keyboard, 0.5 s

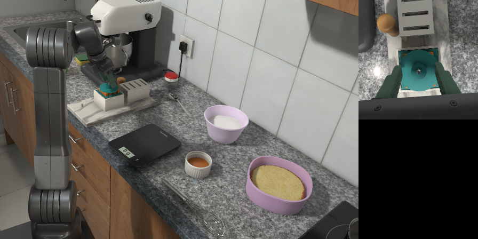R -200 683 1274, 28 93 25, 66 1 -76, 52. Base. Camera 808, 6 55 84, 99 -11 0

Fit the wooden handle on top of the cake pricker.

> d9 r17 w33 k7 q24 j1 z3
